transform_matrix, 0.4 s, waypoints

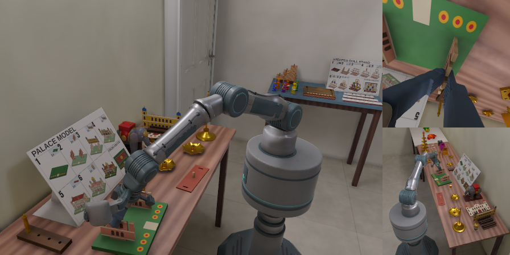R 581 580 90, 40 0 -91, 2 100 0, 5. Base. Camera 222 1246 778, 16 -89 -43, -98 -19 3
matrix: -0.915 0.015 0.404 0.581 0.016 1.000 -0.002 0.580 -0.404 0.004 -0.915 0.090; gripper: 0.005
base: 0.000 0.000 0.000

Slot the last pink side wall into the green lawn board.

matrix: -0.916 0.015 0.401 0.581 0.010 1.000 -0.015 0.580 -0.401 -0.010 -0.916 0.076; gripper: 0.000
